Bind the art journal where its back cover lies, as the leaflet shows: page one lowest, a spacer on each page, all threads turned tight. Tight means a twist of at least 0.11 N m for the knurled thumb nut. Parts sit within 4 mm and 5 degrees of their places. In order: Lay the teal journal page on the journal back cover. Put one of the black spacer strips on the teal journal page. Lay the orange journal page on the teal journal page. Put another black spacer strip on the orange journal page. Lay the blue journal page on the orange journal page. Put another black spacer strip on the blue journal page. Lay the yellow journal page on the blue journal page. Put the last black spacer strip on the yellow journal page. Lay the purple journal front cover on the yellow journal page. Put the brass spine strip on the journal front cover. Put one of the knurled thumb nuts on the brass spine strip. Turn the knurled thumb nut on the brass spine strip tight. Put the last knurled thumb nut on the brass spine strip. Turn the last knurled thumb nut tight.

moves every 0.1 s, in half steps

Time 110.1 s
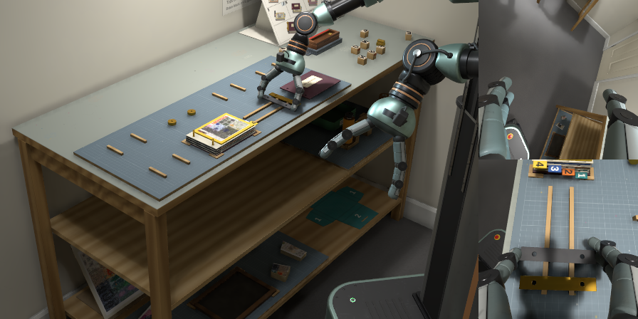C532 R529746720465584459419495558100t500438647i512549648m488561646e617655747 L559685528451577460413460530126t500575645i512426647m488426647e652616511

R467444459m500483501
R448460436
R432476418
R425488411
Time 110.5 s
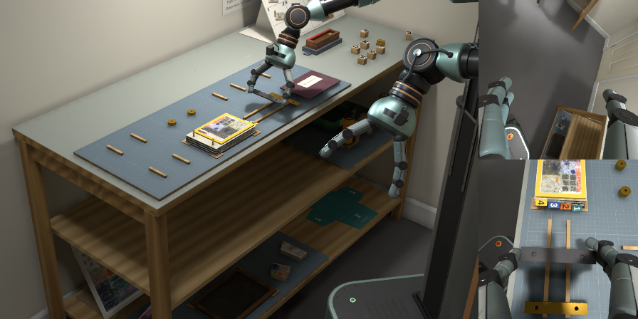C532 R519738709465584459419495558099t500438646i512547648m488560646e613659742 L559685528451577460413460530126t500575645i512426647m488426647e652616511

R422496407
R422498405
R424498407
R426498407
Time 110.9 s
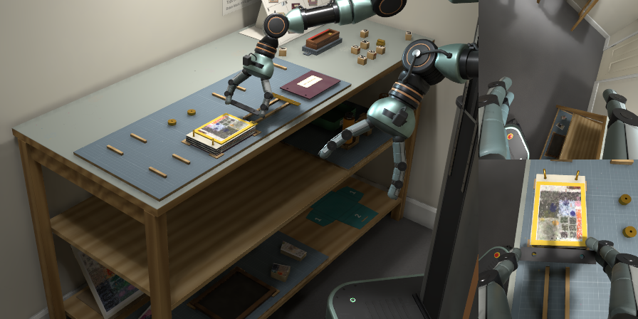C532 R503737690465584459419495558099t500438646i512547648m488560646e600668723 L558685528451577460413460530126t500575645i512426647m488426647e652616511

R426498409
R427498411
R429498414
R438498423
